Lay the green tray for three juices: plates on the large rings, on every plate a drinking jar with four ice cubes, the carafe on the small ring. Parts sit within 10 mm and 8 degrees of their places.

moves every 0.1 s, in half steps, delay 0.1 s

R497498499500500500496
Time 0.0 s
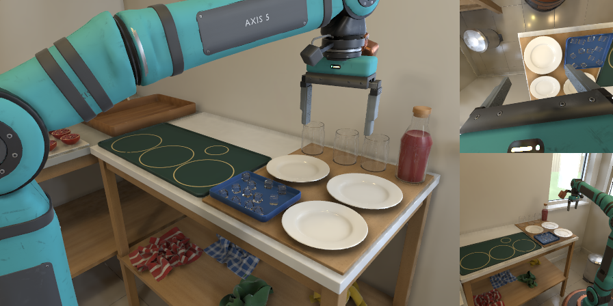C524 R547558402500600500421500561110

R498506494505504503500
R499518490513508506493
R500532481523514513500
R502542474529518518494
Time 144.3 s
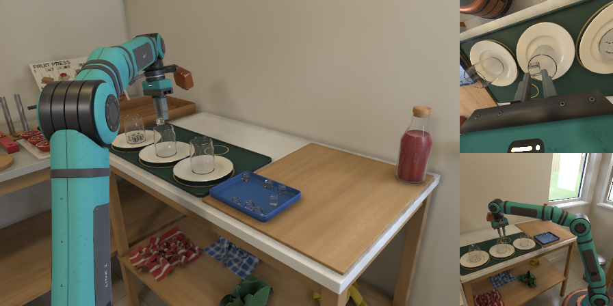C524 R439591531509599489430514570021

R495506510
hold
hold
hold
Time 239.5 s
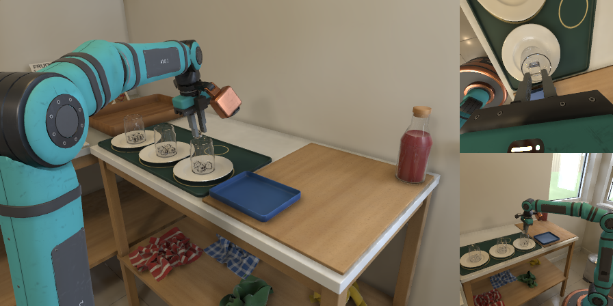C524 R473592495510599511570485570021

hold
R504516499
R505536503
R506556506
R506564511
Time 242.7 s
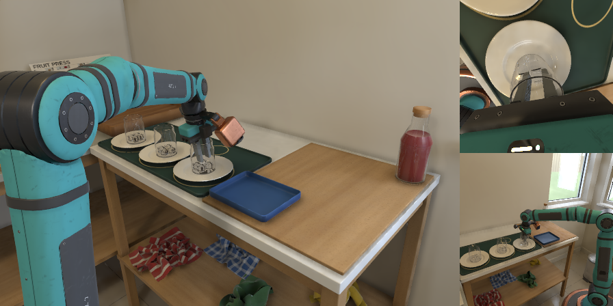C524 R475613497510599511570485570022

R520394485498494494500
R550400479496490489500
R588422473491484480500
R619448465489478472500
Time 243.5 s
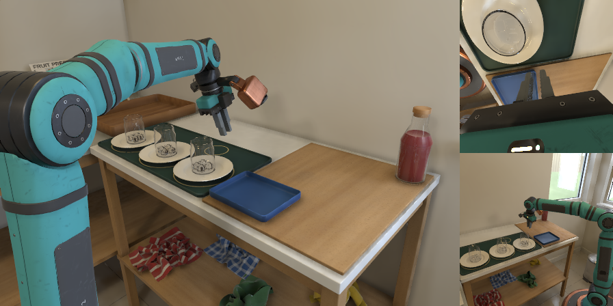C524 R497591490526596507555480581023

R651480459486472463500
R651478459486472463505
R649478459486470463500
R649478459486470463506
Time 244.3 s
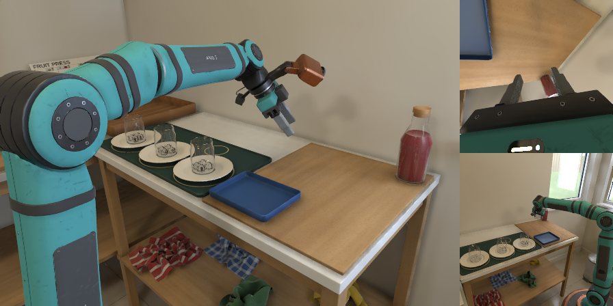C524 R543584478558581506519480596058

R647476462486472463500
R647476462486472463505
R646476462486472463500
R644478465486472465507
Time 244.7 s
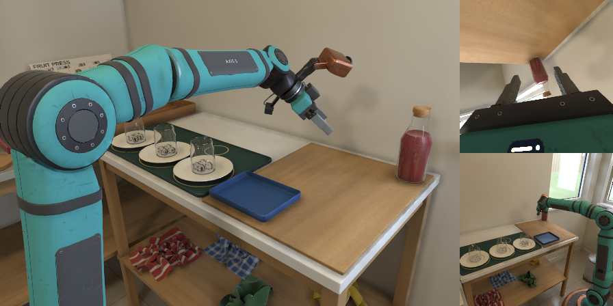C524 R566581472571569509501486599068

R646482469487472466500
R643486474488474470500
R632492484492480475500
R613496492494486481500
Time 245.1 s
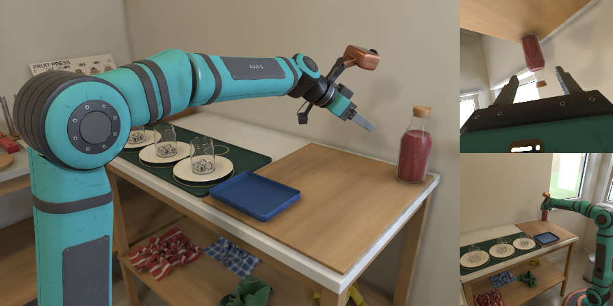C524 R589578467581557516484495599075

R584502500496492487500
R556502503
R530502503
R515500501501498497500
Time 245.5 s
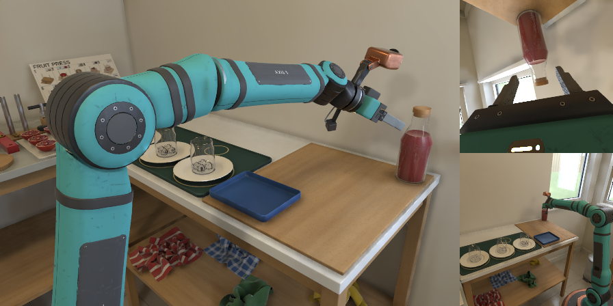C524 R605579466584551519478500598075

hold
R502498499
hold
hold
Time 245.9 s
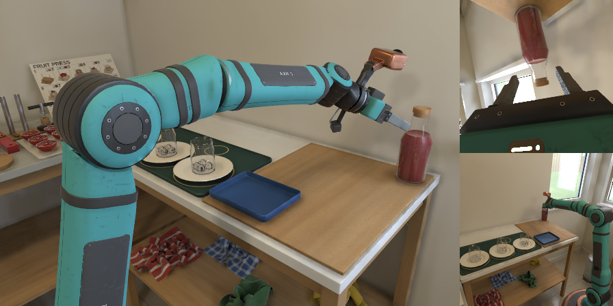C524 R607579466584550520477500597075

hold
hold
R496496501
hold
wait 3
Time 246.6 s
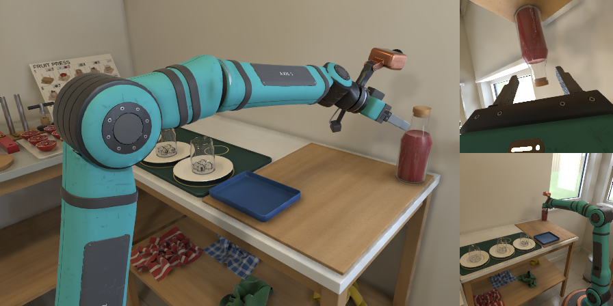C524 R607579467584550520477500597075

R518498503
R539500508
R559504514
R569506517
R573506516
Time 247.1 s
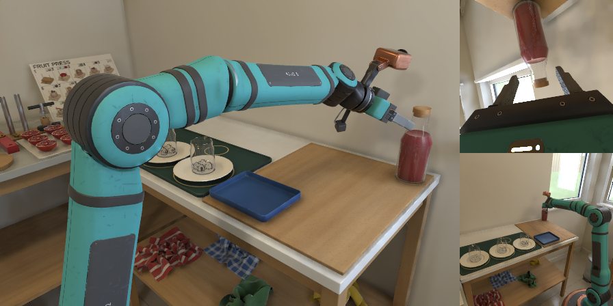C524 R612579468584550520477500597075

R573504516
R566504516
R555504513
R535500510
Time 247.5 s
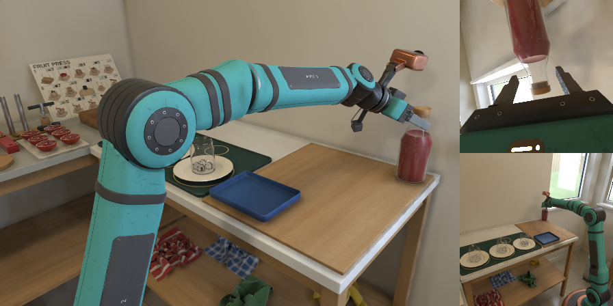C524 R623581471584550520477500597075

hold
hold
R499496498500500500460
R499498498500500500460
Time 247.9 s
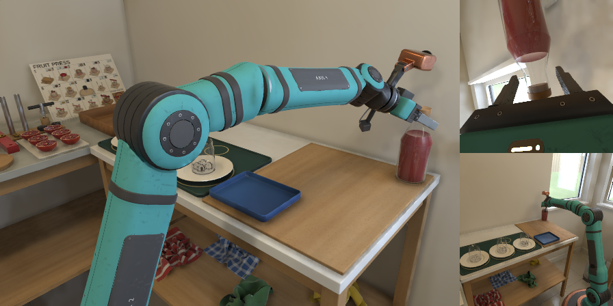C524 R628581472584550520477500597075

R497498499500500500460
R497498499500500500460
R497498499500500500490
R497498499500500500490
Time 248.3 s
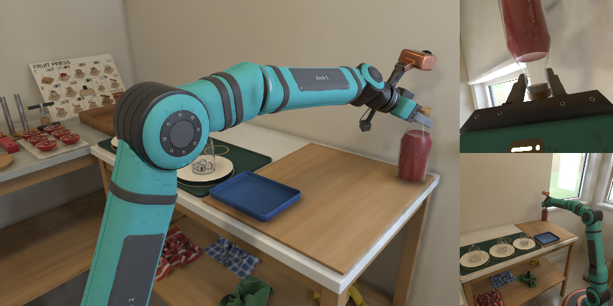C524 R628581472584550520477500597042

R497498499500500500490
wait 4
R489478497
R475458495
R446440495
R413430499
R385438515
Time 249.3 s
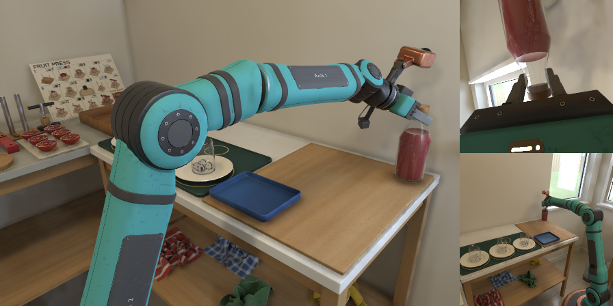C524 R626578471584551520477500597042

R369458537
R364476553
R364486566
R364492568
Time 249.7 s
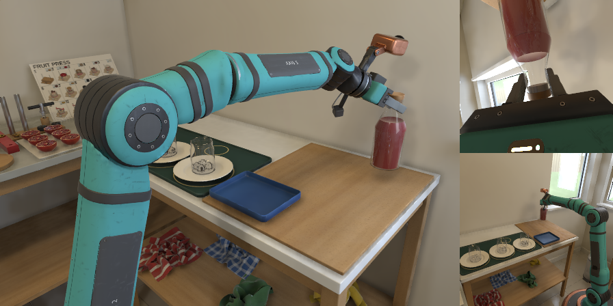C524 R608571476584551520477500597042

R365494570
R363494570
R363494570
R364494572
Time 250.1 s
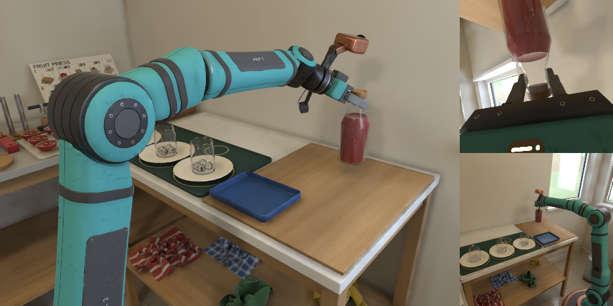C524 R587571486584551520477500597042

R366494572
R366494572501500497500
R365494570
R365494570
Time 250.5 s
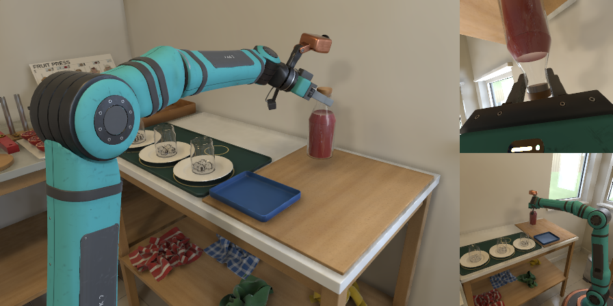C524 R566571498584551520477500597042

R365496570
R365496570
R366496572
R365494570
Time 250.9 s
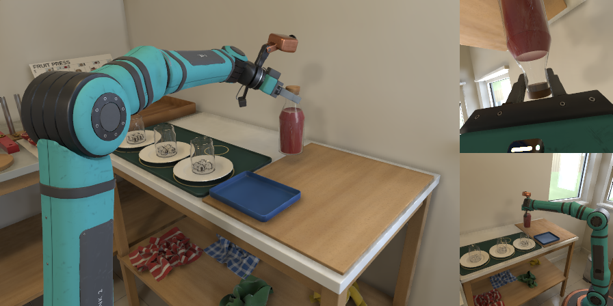C524 R545571509584550520477500597041

R365494570
R367494569
R367496569
R368496571
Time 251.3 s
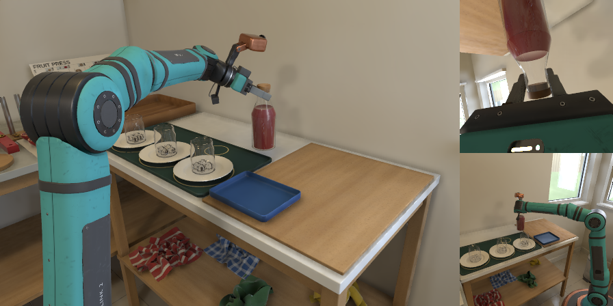C524 R524571520584550520477500597041

R368496571
R369496569
R375500567
R389506558
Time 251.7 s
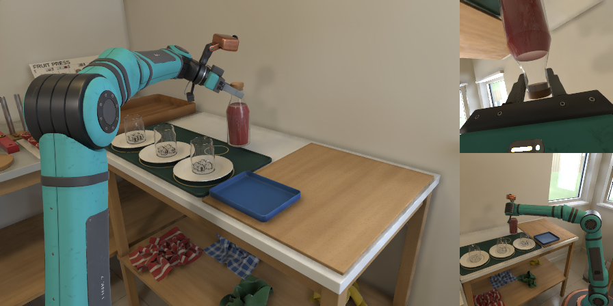C524 R504572531584550520477500597041

R406514548
R435520532
R462520519
R482516508
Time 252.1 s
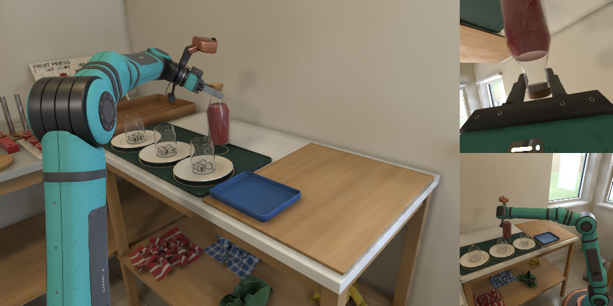C524 R488574540584550520477500597041

R494508500
hold
R499496496
hold
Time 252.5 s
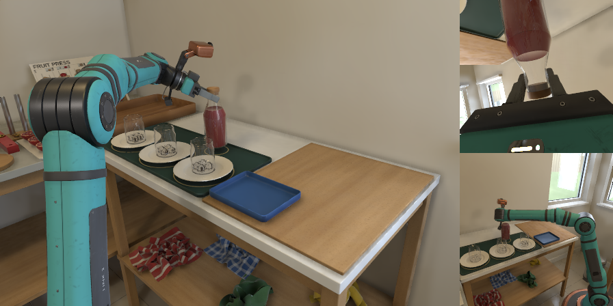C524 R486577541584550520477500597041

hold
hold
hold
R503492495
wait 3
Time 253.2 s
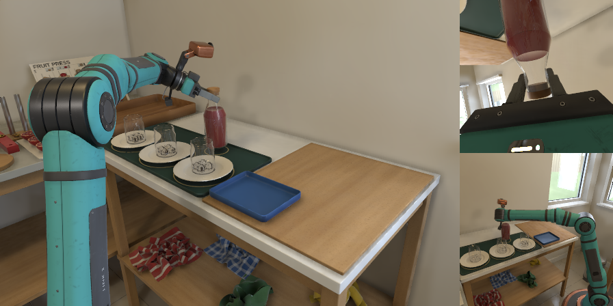C524 R486578541584550520477500597041

hold
R499504496
R498514494
R496524495
R494524496
R494516496
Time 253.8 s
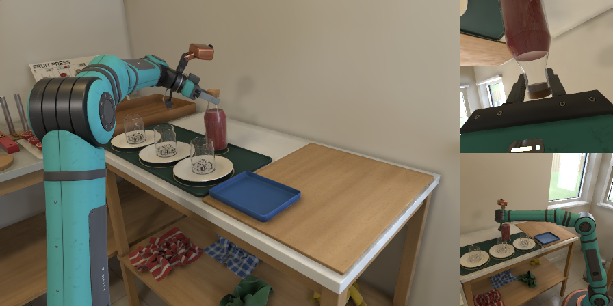C524 R486580541584550520477500597041

R497506497
hold
hold
R499494498500500500500
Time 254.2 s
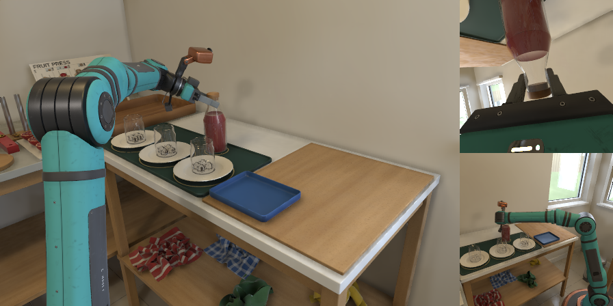C524 R485582541585549520477500597041

hold
hold
hold
hold
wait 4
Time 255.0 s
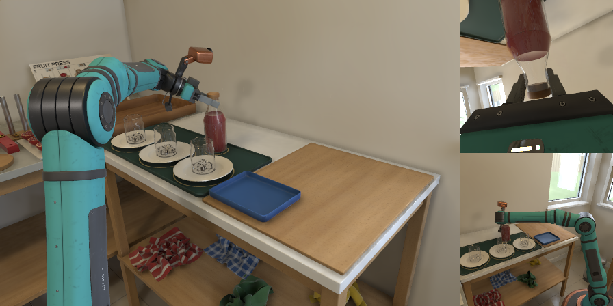C524 R485582541585549520477500597041

hold
hold
hold
hold
R501496497500500500534
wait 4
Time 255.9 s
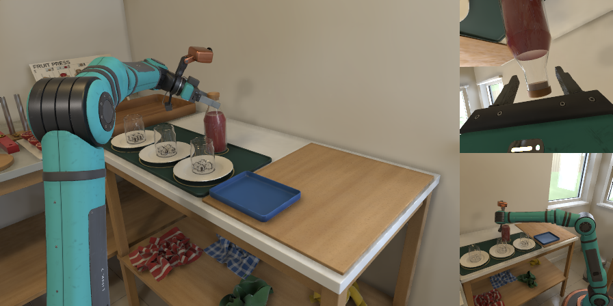C524 R485582541585549520477500597075

hold
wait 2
R476496491
R453496484501500502500
R428490480
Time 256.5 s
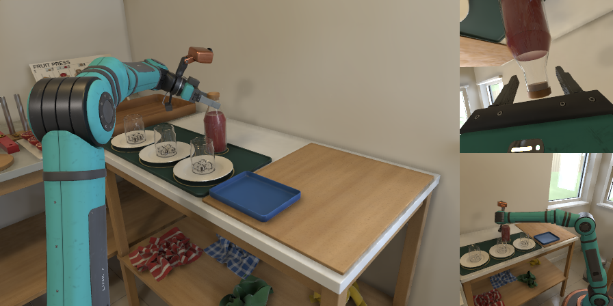C524 R485582541585549520477500597075

R418484474
R416474469
R416464462
R422452454
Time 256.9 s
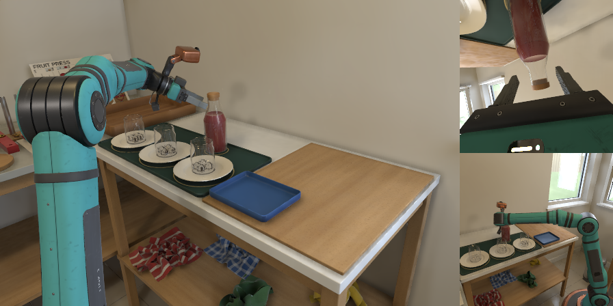C524 R473580538584550520477500597075

R430442447
R446446451
R459454459
R476470472
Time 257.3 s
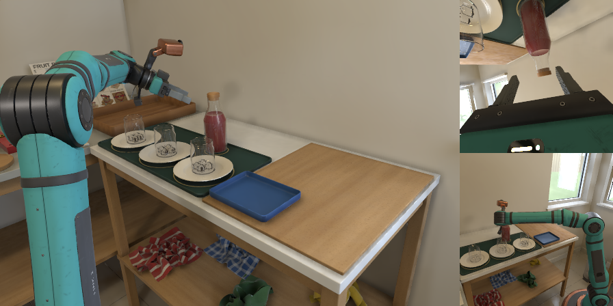C524 R462573531584550520477500597075

hold
hold
hold
hold
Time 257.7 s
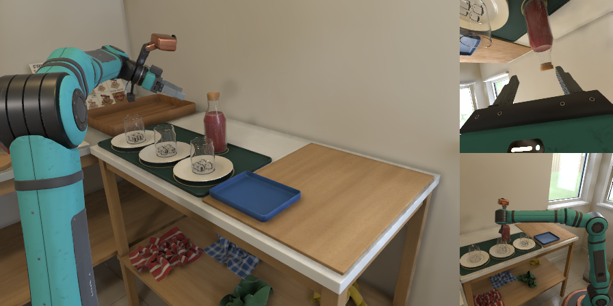C524 R458569528584550520477500597075

hold
hold
hold
hold
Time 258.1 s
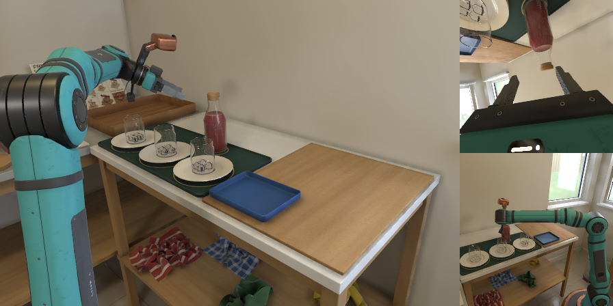C524 R458569528584550520477500597075

hold
hold
hold
hold
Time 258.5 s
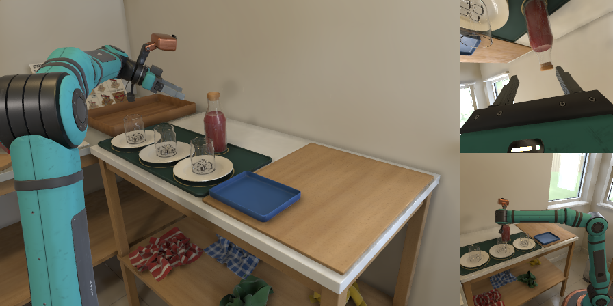C524 R458569528584550520477500597075

done
